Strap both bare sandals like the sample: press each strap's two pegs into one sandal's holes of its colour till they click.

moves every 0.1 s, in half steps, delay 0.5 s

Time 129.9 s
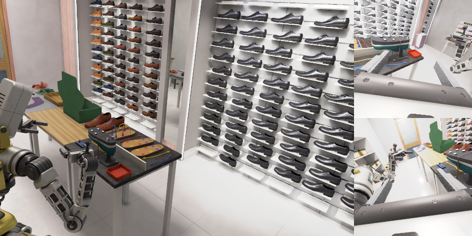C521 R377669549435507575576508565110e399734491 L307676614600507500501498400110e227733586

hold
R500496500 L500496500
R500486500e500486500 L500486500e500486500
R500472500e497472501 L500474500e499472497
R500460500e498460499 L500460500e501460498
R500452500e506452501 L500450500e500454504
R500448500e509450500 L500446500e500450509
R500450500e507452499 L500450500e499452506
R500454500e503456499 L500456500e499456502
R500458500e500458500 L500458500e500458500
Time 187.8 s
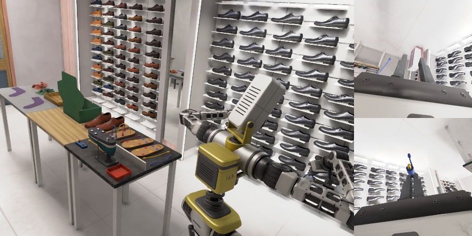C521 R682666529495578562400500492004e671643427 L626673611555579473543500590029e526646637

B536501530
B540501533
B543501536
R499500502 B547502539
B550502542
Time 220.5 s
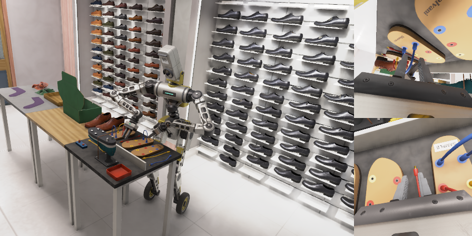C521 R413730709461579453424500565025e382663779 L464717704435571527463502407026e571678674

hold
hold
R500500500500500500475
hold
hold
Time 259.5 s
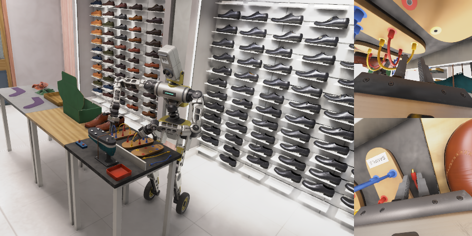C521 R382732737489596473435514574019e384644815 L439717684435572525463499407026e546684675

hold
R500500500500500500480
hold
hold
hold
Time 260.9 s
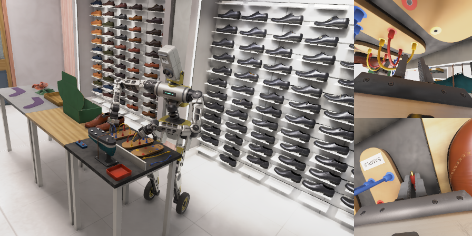C521 R382735737489596473435514574011e384646814 L439717683435572525463499407026e546684676

R486500475 L486500475 B485500500
R487500473 L487500473 B485500500
R487500473e494508477 L485500472 B485500500
R487500473e495508479 L486500475 B485500500
R488500476 L488500476 B486500500
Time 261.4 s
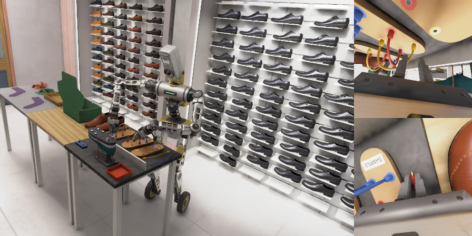C521 R382735736490596473435514574011e386650815 L438717683435572525463499407026e545683680

R490500481 L489498478 B488500500
R490500484 L491500482 B490500500
R492500485 L493502487 B492500500
R494500490 L496500491 B495500500
hold
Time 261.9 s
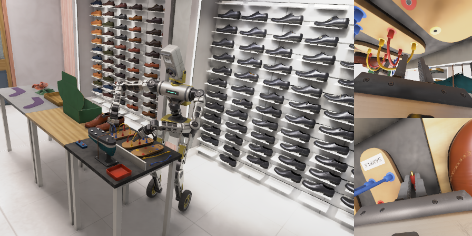C521 R382735736490596473435514574011e388653817 L439717684435572525463499407026e544681687

hold
R501500498
L500502500
hold
hold
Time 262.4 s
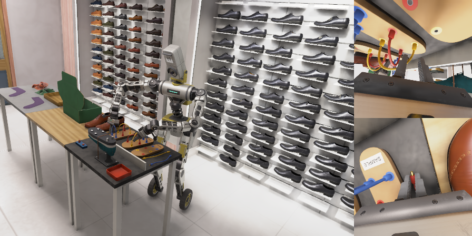C521 R382735737489596473435514574011e390655818 L439717684435572525463499407026e544680690

hold
R502478505 L503498499498500499506
R503454511 L505494498498498499500
R505428516 L508492497499498497500
R504410518 L508492497497498496500
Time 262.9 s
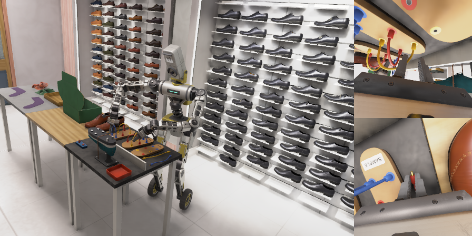C521 R382735736489596473435514574011e390655818 L439717683435572525463499407026e543680690

R502396510 L510492498496498498500
R500392504 L510494498496496498500
R500392500 L513494498497496496500
R501392498 L513492498497498496500
R504392497 L514492498497498496500
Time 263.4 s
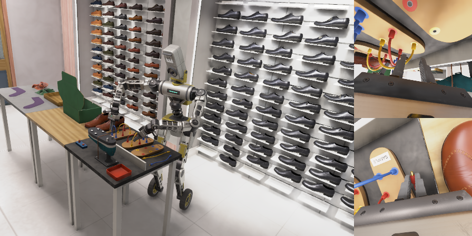C521 R383721739489596473435514575011e390648824 L440716683436574523465498406032e545679689

R510394494501502498500 L517494498497496496500
R522404489500508496500 L519494494496496498500
R530418482502516492500 L521494495496496498500
R539436477503524486500 L522494496496496495500
R543452473502530483500 L522494496496498495500
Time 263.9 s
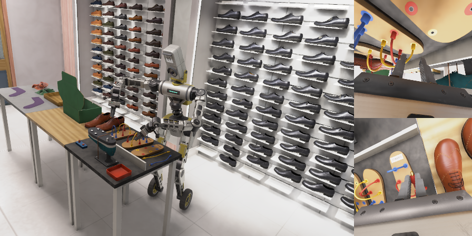C521 R383692740489596473435514574011e391642827 L443714683438576519467497406032e548678688

R550468469500534482500e489504447 L523494494496498495500
R556478466499534481500 L525496495497496496500
R559484465498534483500 L525496495497496496500
R561490464496532482500 L525496495496496495500
R565494462496532482500 L525496495496496495500
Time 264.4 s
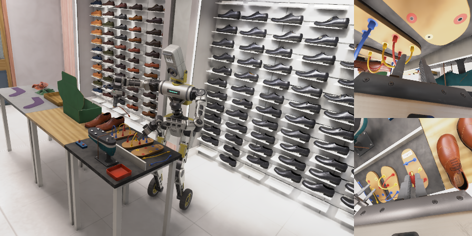C521 R392672735494597475450518584011e388644816 L449712681439578514470494405032e553677687

R568498461496534482500 L527498496497496496500
R568500461495534484500 L525498495497498496500
R566500460492534485500 L525498495497498496500
R565502462492534485500 L525496495496496495500
R565504462490534484500 L527498496496496495500
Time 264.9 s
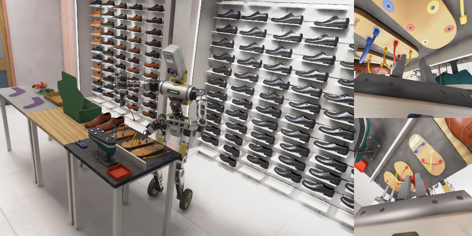C521 R408668726502596474481526595011e386646802 L456711680442581509473492404032e558676685

R561506464490534484500 L526498493497496496500
R559510465489534486500 L526500493497496496500
R555516468489534486500 L525498495496496495500
R551520470489534487500 L525498495496496495500
R546526472489534487500 L525498495496498495500
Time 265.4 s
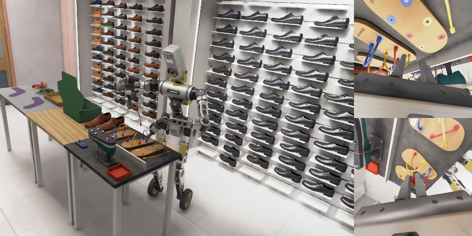C521 R425668715506594466515532593011e388649789 L462710679445583505476489403032e564675685

R542534475489534487500 L525500495497496496500
R535544480488536489500 L525500495497496496500
R529552483487536491500 L523500494496496495500
R522562489487534491500 L521498495496496495500
R514570491489532492500e511540506 L520500497496496495500
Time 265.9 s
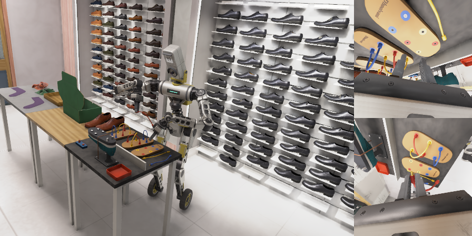C521 R440673707505589455546537580011e391653779 L469710677448585500479487403032e569673685

R506578497492524494500 L517500498
R503580499495512497500 L517500498497498496500
R500572500 L515500497496496495500
R500558500500502500500 L513500498
R500542500 L511500497497498496500
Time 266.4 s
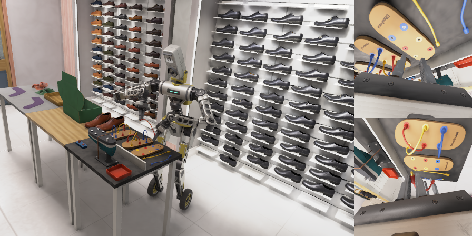C521 R447688703497584445572540557011e395663776 L475710676451587495482484403032e574672685

R500528500 L508500497497498496500
R499518502 L505500498
R499512502 L504500500498498499500
R500506500
hold
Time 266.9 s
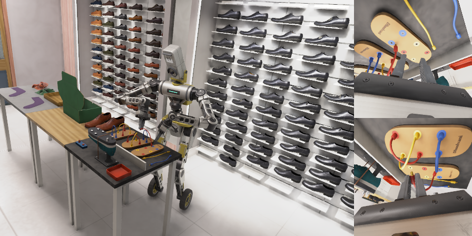C521 R447705703495582444576540551011e397671781 L479710675454588491484482403032e576672685

hold
hold
L497514519511494510500
L494528537521488520500
L489534542526486527500e534528526
